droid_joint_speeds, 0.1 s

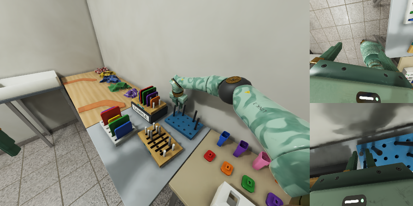R joints 106 34 -119 51 -113 84 -116, 662 -417 86, 11 -28 -95, -93 -36 0, 24. L joints 135 60 -107 111 151 -119 90, 449 301 283, -1 0 -100, 0 -100 0, 110. Torso joints 258. Base. Head -22 35. Camera 182 -33 529, 76 -31 -58, -38 -93 0

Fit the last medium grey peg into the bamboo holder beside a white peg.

[0.00, 0.00, 0.00, 0.01, 0.00, 0.00, 0.01, 1.00, 0.00, 0.00, 0.00, 0.00, 0.00, 0.00, 0.00, 0.00, 0.000, 0.000, 0.000, 0.00, 0.00, 0.00]
